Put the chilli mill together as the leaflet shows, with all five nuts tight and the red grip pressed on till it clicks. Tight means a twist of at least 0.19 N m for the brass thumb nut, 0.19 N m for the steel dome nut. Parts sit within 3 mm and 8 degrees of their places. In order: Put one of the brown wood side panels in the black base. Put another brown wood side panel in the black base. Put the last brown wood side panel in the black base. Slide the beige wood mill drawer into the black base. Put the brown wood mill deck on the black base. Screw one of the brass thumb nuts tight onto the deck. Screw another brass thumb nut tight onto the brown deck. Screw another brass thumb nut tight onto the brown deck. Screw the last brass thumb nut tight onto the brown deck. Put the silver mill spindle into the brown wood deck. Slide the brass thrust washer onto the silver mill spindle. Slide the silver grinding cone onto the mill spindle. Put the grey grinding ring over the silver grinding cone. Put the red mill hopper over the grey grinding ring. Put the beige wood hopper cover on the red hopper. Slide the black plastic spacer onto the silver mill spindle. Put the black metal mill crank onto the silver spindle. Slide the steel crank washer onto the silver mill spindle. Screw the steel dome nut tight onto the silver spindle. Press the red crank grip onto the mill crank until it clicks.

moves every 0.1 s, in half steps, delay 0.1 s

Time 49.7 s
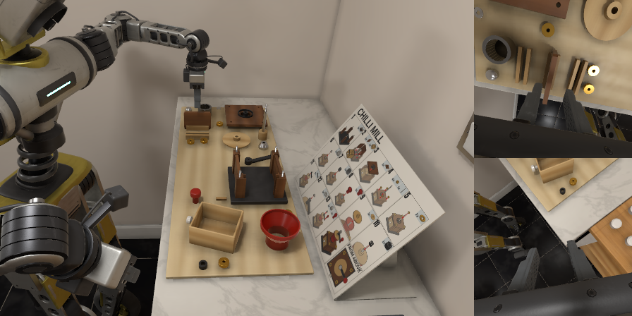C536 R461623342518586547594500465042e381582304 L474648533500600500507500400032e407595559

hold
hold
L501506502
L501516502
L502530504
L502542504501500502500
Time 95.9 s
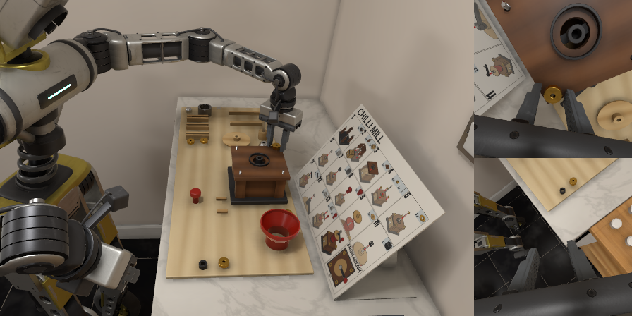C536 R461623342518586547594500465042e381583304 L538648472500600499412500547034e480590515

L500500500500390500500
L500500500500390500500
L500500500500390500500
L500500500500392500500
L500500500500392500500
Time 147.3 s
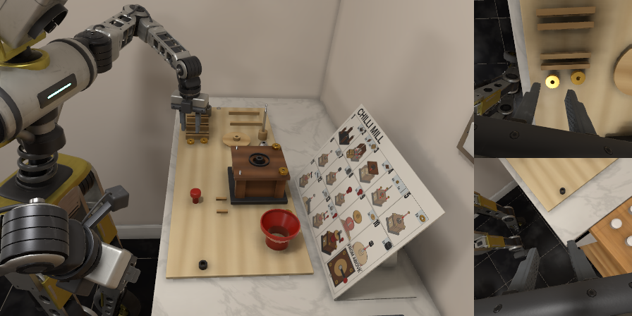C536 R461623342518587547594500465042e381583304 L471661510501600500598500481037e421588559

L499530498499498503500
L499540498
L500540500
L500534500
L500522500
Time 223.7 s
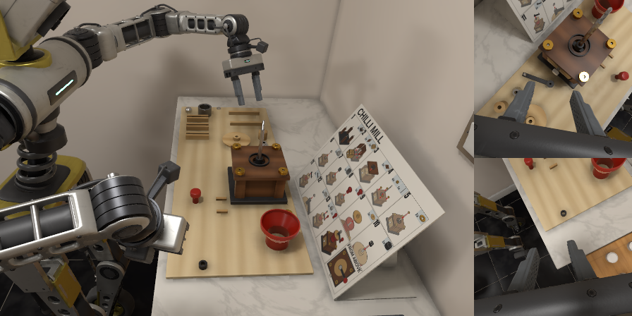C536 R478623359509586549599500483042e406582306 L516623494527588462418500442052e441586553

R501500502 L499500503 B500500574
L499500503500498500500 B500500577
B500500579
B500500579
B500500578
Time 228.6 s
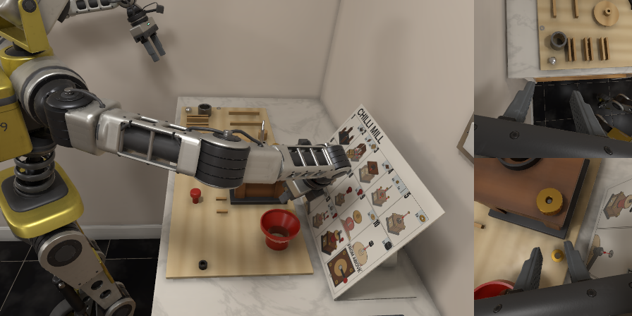C536 R544661433472586542583500557033e500591376 L438623570546588491482500402052e343586559

R501540497
R500542500
R500538500
R500524500
R500512500
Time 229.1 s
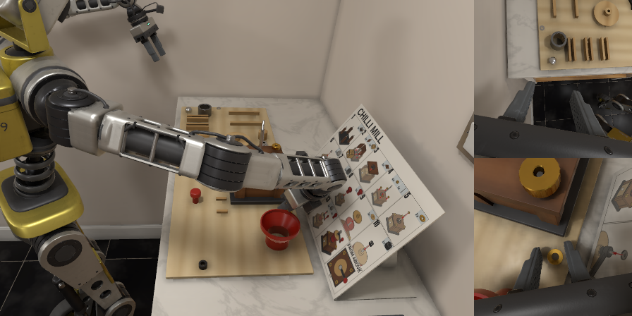C536 R544671432472587541582500557033e500596379 L438623570546588491482500402052e343586559

hold
hold
R500504500498500501500
hold
hold
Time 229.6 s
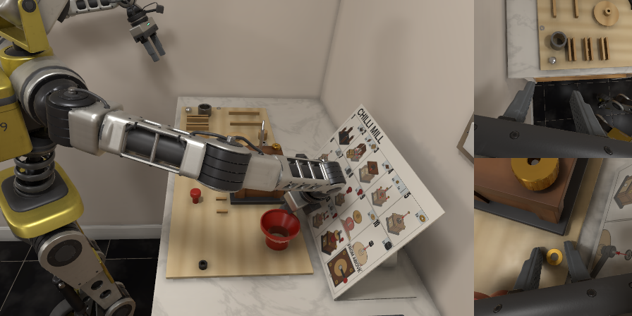C536 R544672432472587541582500557033e500596379 L438622570546588491482500402052e343586559

R500504500500500500483
hold
hold
hold
hold
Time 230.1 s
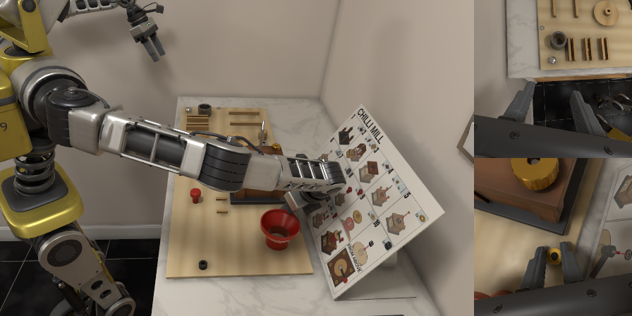C536 R544672432472587541582500557022e500596379 L438623570546588491482500402052e343586559

R500504500500500500493
R500504500500500500504
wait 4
R500496500
R500484500
R500458500
R500434500
R499410503
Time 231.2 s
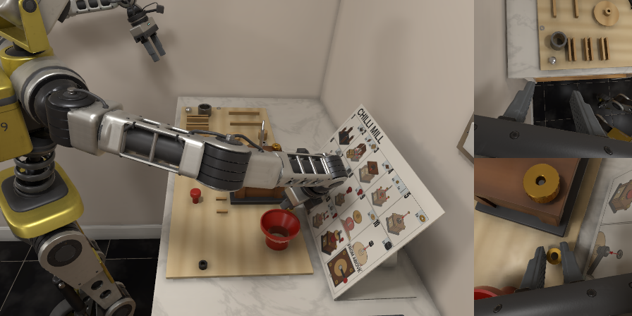C536 R544666432472587541583500556022e500594378 L438623570546588491482500402052e343586559

R494396507
R487392515e492456482
R479394525
R468400541
R462404551
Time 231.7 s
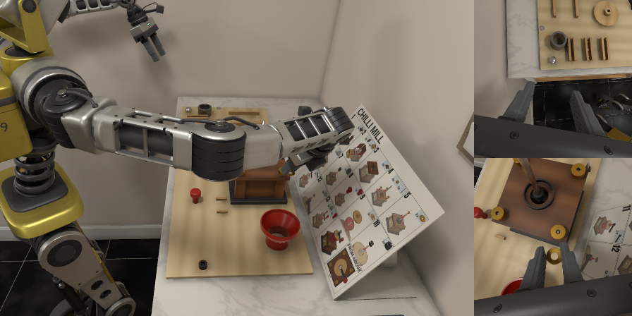C536 R541637437472587541583500556022e498584372 L438623570546588491482500402052e343586559

R457406555
R454410559
R453420559
R456434558e501466522
R463460548
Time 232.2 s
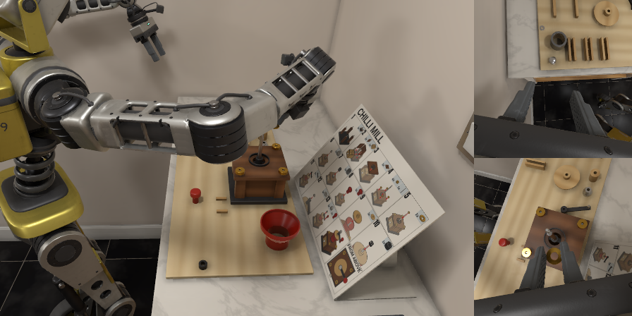C536 R528614452472587541583500556022e498576374 L438623570546588491482500402052e343586559

R470486536
R483506521
R495518509
R499516503
R500510500
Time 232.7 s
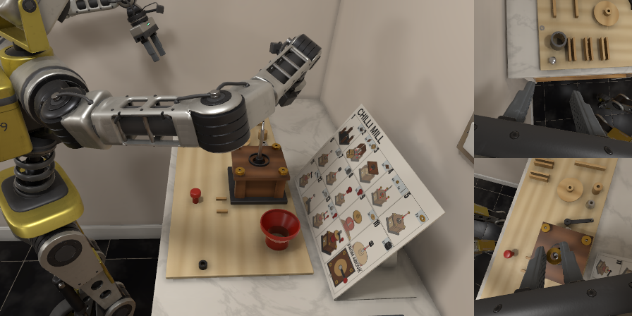C536 R523612459472587541582500557022e498573377 L438623570546588491482500402052e343586559

hold
hold
R500502500
hold
hold
hold
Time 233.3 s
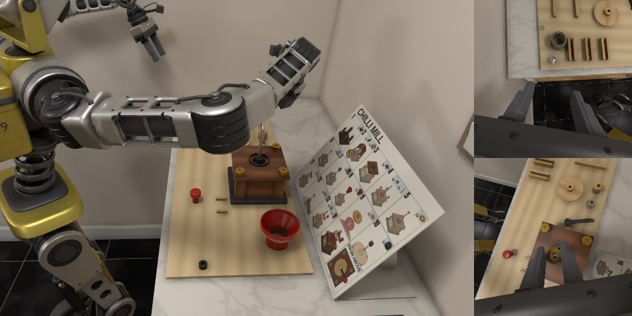C536 R523613459472587541582500557022e498574377 L438623570546588491482500402052e343586559

R500502500
R501506497
R501514497
R501522497
R501528497
R501530497
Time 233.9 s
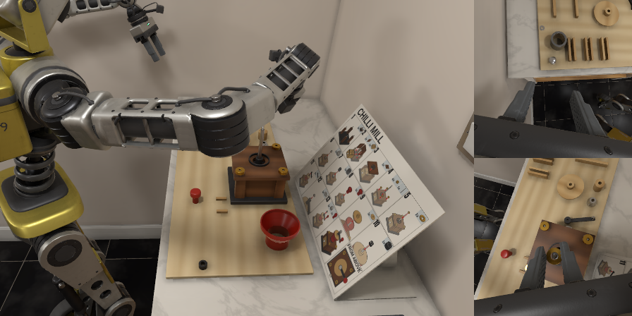C536 R523617459472587541582500557022e498575377 L438623570546588491482500402052e343586559

R501524497
R500516500
R500510500
R500506500
R500504500
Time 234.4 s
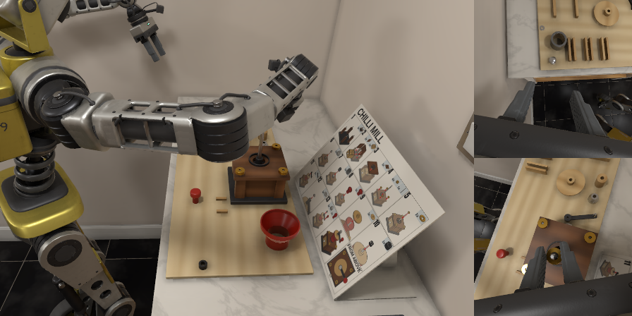C536 R523622458472587541582500557022e499577376 L438623570546588491482500402052e343586559

R500504500
hold
R500504500
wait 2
R500500500
R500496500
R501492502
R501490502
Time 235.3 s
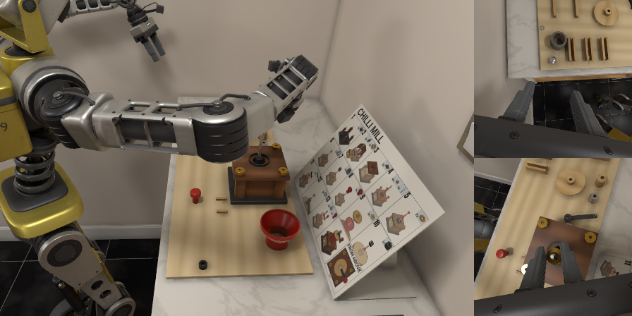C536 R523622458472587541582500557022e499577376 L438623570546588491482500402052e343586559

R498496501
R498504501
R500506500
R500506500
R500504500
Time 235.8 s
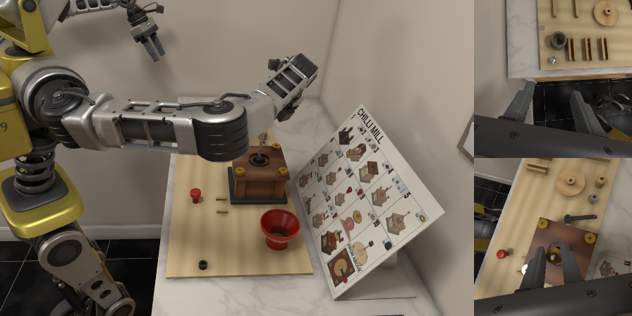C536 R523622459472587541582500557022e499577376 L438623570546588491482500402052e343586559

R500504500
R500504500
hold
hold
R500500500
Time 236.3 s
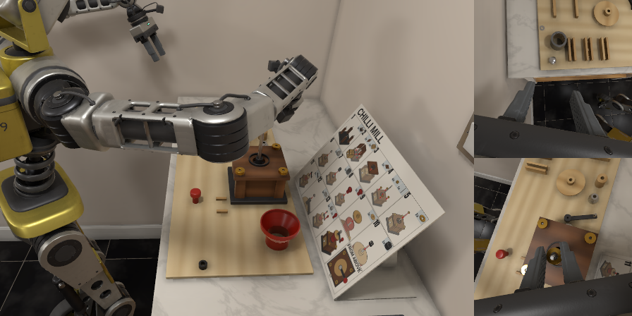C536 R523623459472587541582500557022e499577376 L438622570546588491482500402052e343586559

R500496500
R502492499
R500490500
R500496500
R500502500
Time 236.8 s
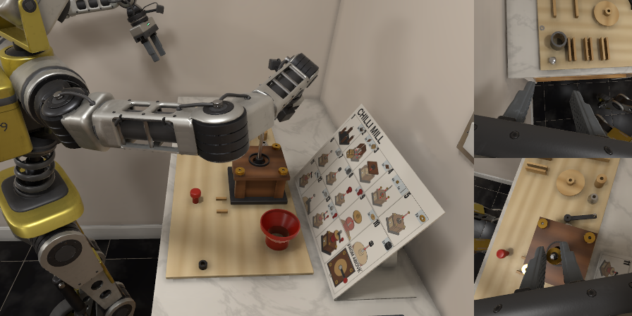C536 R523621459472587541583500556022e499577376 L438623570546588491482500402052e343586559

R500506500
R500506500
R500506500
R500504500
R500504500
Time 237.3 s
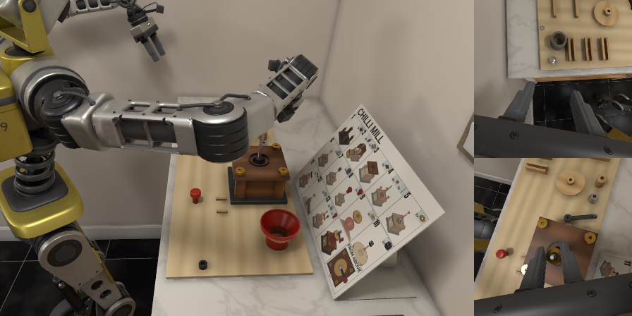C536 R523622459472587541582500557022e499577376 L438623570546588491482500402052e343586559

hold
hold
hold
R500510500
R500524500
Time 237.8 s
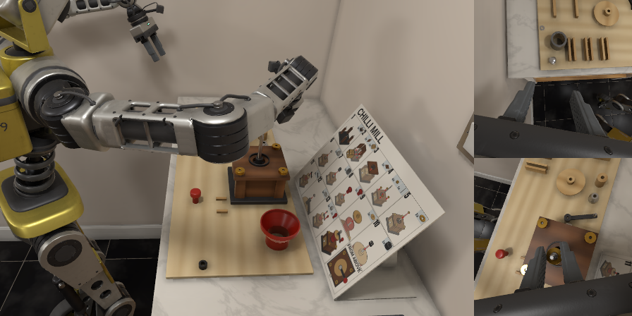C536 R523623459472587541582500557022e499577376 L438623570546588491482500402052e343586559

R500546500
R499560498
R501566497e503516503
R502566499e501510502
R501554502e502510504
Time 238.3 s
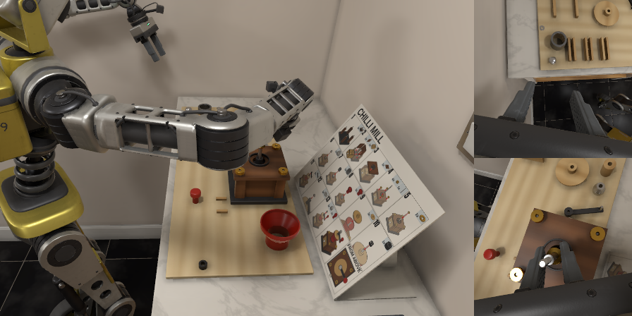C536 R523638458472587541582500557022e499581376 L438623570546588491482500402052e343586559

R500538500e502512504
R500522500e500508500
R500510500
R500504500
hold
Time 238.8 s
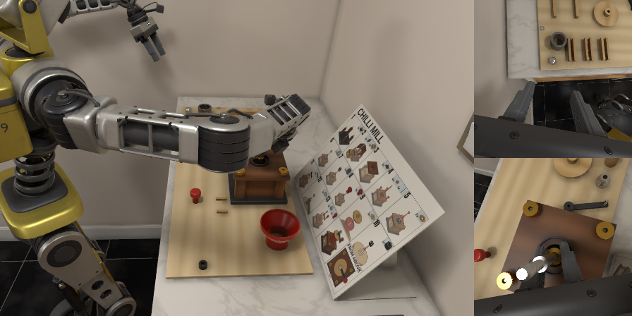C536 R523645458472587541582500557022e500583377 L438622570547588491482500402052e343586559

hold
R500500500500500500516
hold
hold
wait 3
R503490497
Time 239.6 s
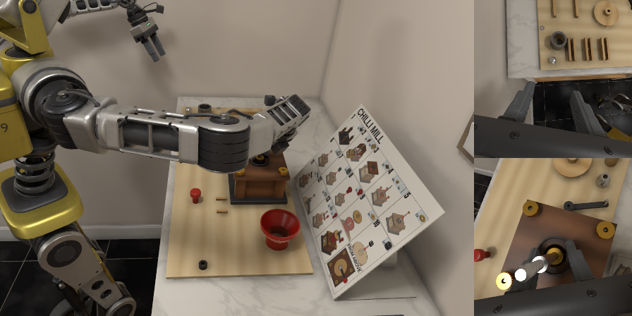C536 R523645458472587541582500557038e500584377 L438623570546588491482500402052e343586559

R507480490
R513462481
R517444475
R517424475
R514410478
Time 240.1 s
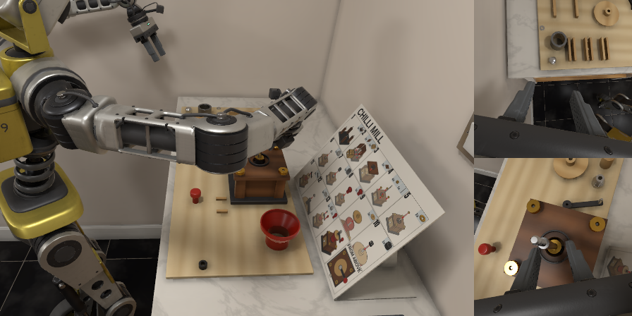C536 R526637455472587541583500556038e499582374 L438623570546588491482500402052e343586559

R505404487500504500500
R488406499498510501500
R463422515497522499500e487470482
R443448529497534499500
R426486534497542499500
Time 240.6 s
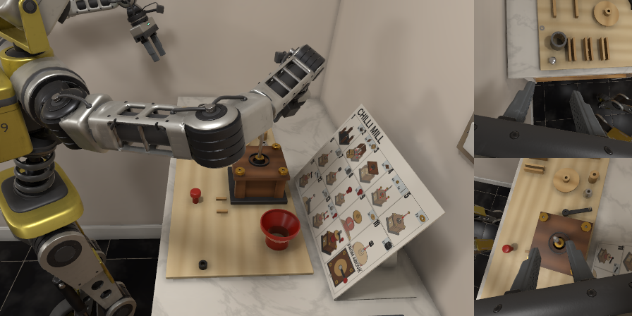C536 R526615452475587542586500551038e496575371 L438622570546588491482500402052e343586559

R418520538498546501500
R427542534498540501500
R444550526500532500500
R464544517500522500500
R482532508501512502500
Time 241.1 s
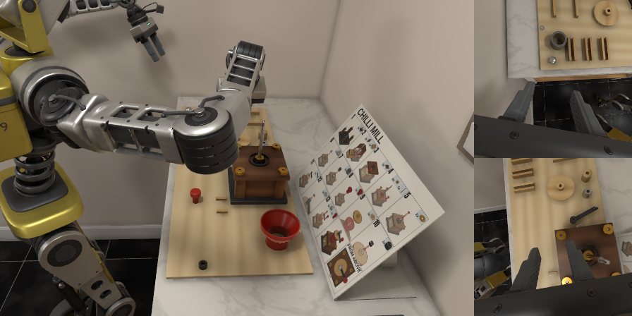C536 R505618462494588547599499514038e494575366 L438623570546588491482500402052e343586559

R493518503499506503500
hold
hold
hold
B500500497
B500500490
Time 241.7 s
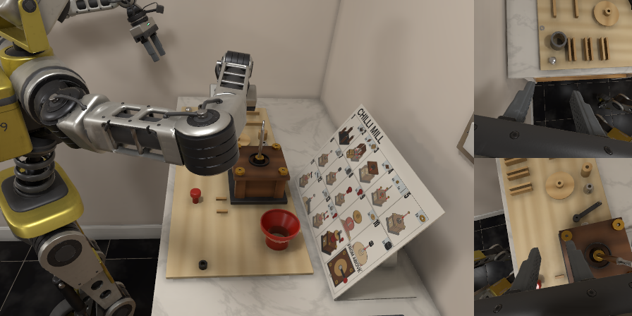C536 R502623463496588547600500508038e494576366 L438623570546588491482500402052e343586559

B500500479
R499500498 L502500499 B500500467
B500500456
R501500497 L502500499 B500500447
L502500499 B500500439
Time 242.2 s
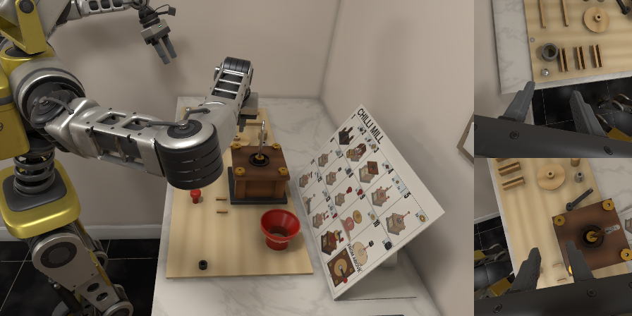C536 R504622451501588547600500498038e487576356 L451623564545588487472500404052e356586562

B500500433
L501500497 B500500428
R499500498 B500500425
B500500424
B500500424
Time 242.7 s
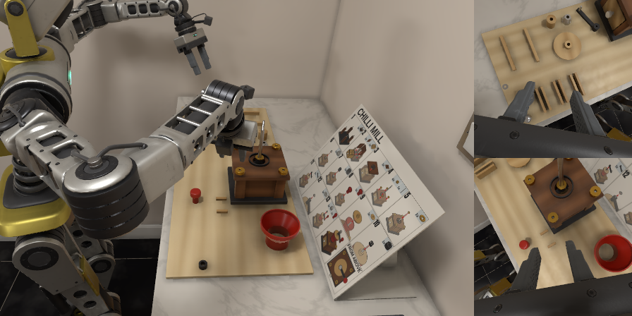C536 R505622419513588545596500472038e462576331 L482623542540588475448500414052e390586565

B500500425
B500500429
B500500435
B500500442
R501500502 B500500450
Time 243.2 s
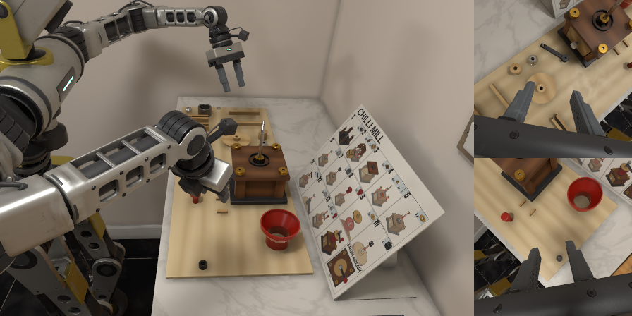C536 R497622389524588540586500449038e431576314 L506623513533588466428500430052e425586559

B500500459
L499500503 B500500469
R501500502 B500500480
L499500503
R501500502 L499500503
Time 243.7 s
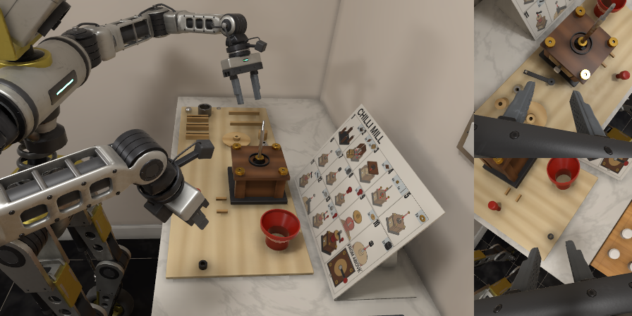C536 R488622372530588536576500436038e413576309 L517623493527588461418500443052e442586552

hold
hold
hold
L504510505
L511522510
